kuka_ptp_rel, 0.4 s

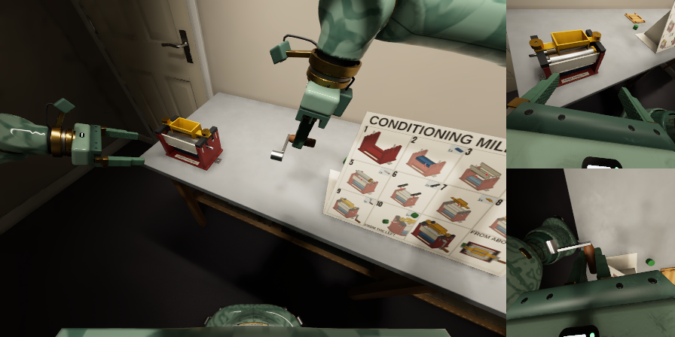R joints 120 34 -89 109 -106 108 -28, 452 -95 257, 3 12 -99, 94 -35 -1, 17. L joints 59 81 -54 101 -63 54 -77, 529 332 158, 44 -72 -53, -86 -51 -1, 110. Torso joints 256. Base. Head 0 50. Camera 179 1 485, 64 0 -77, 0 -100 0

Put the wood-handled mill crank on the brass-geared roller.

R: PTP_REL {A1 -0.03, A2 0.01, A3 -0.03, A4 -0.08, A5 0.00, A6 -0.02, A7 -0.08}
R: GRIP(0.0)
L: PTP_REL {A1 0.04, A2 -0.09, A3 -0.01, A4 -0.07, A5 -0.10, A6 0.05, A7 0.05}
SET_base({forward 30.4, left 80.5, turn_left -2.48})
